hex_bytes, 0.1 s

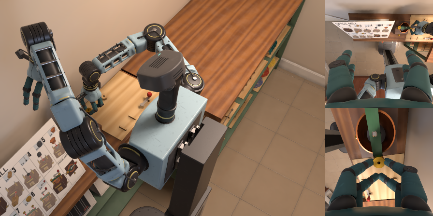R -177 1405 1186, 0 100 0, -79 -1 61, 18, tips 18 -17 131, 19 17 131, -19 5 127, -19 -6 127. L -273 989 892, 0 100 0, 51 0 86, 112, tips 19 66 131, 19 -66 131, -19 -66 131, -19 66 131. Base. Camera 1572, 7 76 65, 100 -9 0

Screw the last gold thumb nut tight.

8087CD8008027FDA8BF9F800800800800800800800800800800800800800800800800800800000800800800800800800800800800800800800800800800
